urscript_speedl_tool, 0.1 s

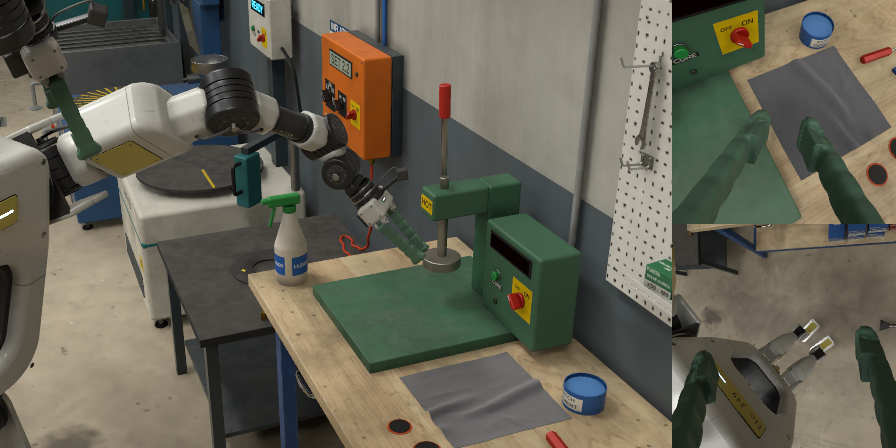R -387 405 1240, 12 91 40, 51 29 -81, 124. L 168 877 1758, 67 73 -16, -26 2 -97, 26. Camera 2064, -1 42 91, 100 1 0

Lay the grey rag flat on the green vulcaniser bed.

speedl(in_tool([0.001, 0.000, 0.000, 0.00, 0.00, 0.00]), a=5) # right
rq_move(0) # right
speedl(in_tool([-0.093, 0.158, 0.126, -0.31, -0.12, 0.26]), a=5) # left
rq_move(201) # left
